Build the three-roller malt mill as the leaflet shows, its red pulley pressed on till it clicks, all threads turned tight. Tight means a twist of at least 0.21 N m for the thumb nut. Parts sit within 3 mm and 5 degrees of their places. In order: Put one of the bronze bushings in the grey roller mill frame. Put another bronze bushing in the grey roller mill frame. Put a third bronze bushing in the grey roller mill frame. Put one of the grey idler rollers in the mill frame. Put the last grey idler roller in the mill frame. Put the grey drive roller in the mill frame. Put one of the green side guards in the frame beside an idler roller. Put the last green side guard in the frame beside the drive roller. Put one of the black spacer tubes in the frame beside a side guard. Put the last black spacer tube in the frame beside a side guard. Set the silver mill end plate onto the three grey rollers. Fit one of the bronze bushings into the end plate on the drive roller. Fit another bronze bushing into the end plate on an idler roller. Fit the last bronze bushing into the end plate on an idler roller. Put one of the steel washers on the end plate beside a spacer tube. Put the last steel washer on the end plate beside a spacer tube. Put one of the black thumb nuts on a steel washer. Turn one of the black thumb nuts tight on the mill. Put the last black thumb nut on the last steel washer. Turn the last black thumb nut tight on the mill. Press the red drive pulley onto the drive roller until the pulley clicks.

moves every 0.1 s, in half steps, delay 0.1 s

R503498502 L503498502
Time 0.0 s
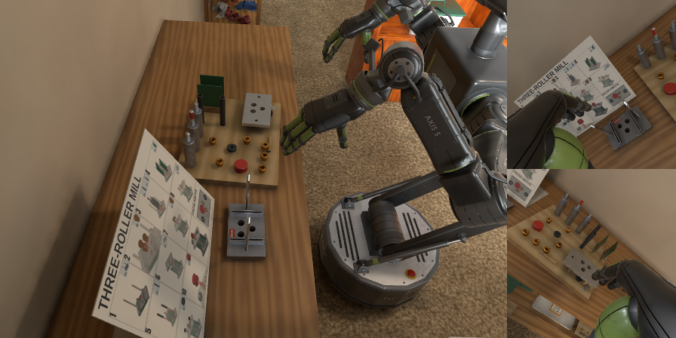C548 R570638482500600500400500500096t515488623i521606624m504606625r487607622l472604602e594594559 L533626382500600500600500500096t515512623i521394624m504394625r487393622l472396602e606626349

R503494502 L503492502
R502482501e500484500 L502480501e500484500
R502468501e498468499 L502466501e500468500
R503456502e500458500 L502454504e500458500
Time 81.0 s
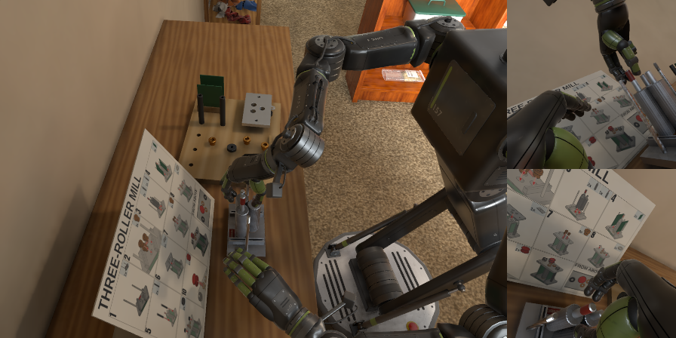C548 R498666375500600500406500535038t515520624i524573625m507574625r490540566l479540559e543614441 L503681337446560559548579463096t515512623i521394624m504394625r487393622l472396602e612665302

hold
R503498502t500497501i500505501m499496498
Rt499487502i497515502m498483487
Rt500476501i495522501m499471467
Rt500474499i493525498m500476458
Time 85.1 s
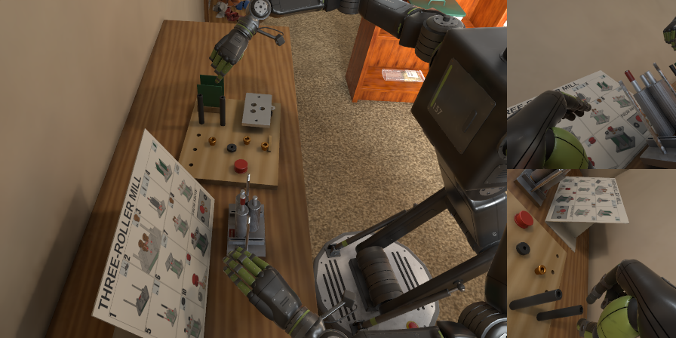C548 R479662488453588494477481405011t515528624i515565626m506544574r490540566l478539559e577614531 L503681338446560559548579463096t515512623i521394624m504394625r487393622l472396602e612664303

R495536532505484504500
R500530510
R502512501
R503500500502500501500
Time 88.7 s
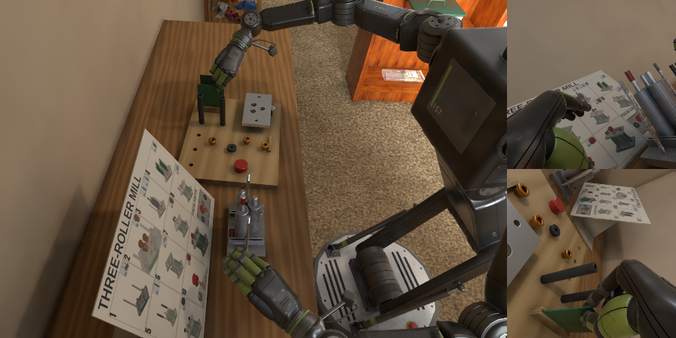C548 R477677494451587491488483402000t515539624i517551625m506544570r490540563l479539557e573621528 L503681338446560559548579463096t515512623i521394624m504394625r487393622l472396602e612664303

R505418496m500500497r500500497l500500498e504466508
R505400491e502458507
R508392481m500500497r500501497l500501498
R512396469500498500500
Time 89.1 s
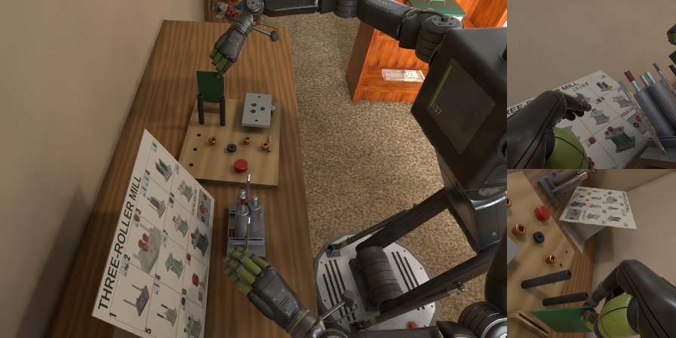C548 R478661494451587491488483402000t515540624i517551625m506544567r490540559l479539554e575615530 L503681338446560559549579463096t515512623i521394624m504394625r487393622l472396602e612665303

R518408451m500500497l500501498
R523422432500498503500
R527440417m500501498r499501499l500501499
R532458406500498503500
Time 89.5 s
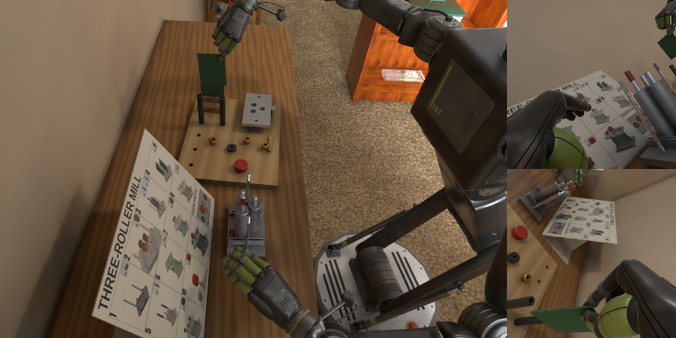C548 R481641483451586491489483402000t515540624i517551625m506544563r491541557l479541552e576609530 L503681338446560559548579463096t515512623i521394624m504394625r487393622l472396602e612665303

R533472399500496503500e491482493
R532484396499496504500r500502499l500501499
R534488397499498504500
R536490399500498503500
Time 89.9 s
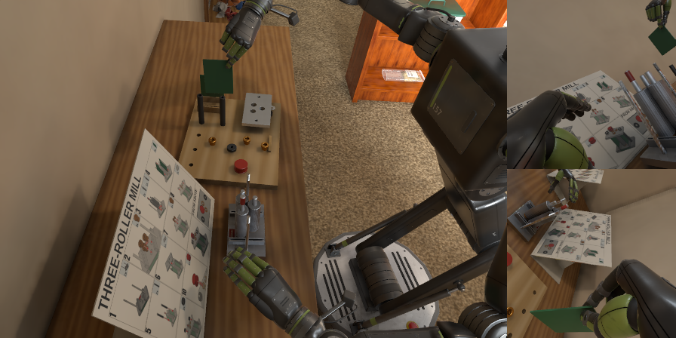C548 R487635462449585490491483402000t515540624i517551625m506545562r490542556l478542551e575606529 L503681338446560559548579463096t515512623i521394624m504394625r487393622l472396602e612665303

R534488397500496503500
R534490397500496503500e465478470
R534490397500498503500e463474466
R534488397499498504500e457476457
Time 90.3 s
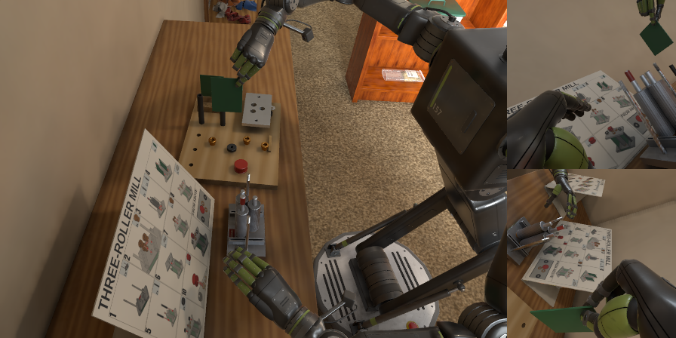C548 R495634439447584490494484402000t515540624i517551625m506545562r490543556l478542551e569603524 L503681338446560559548579463096t515512623i521394624m504394625r487393622l472396602e612665303

R534490397e456480453
R534490400500498503500e455478447
R534492400500496503500e454476439
R534494400499496504500e456480436
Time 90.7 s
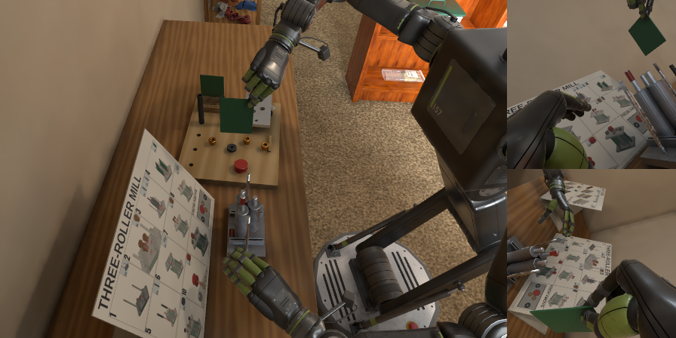C548 R502632417446583489495484401000t515540624i517551625m506545562r490543556l478542551e559597514 L503681338446560559548579463096t515512623i521394624m504394625r487393622l472396602e612665303

R534500400499498504500e455488427
R532508406500498503500e458494424
R526516431e470500444
R515522461
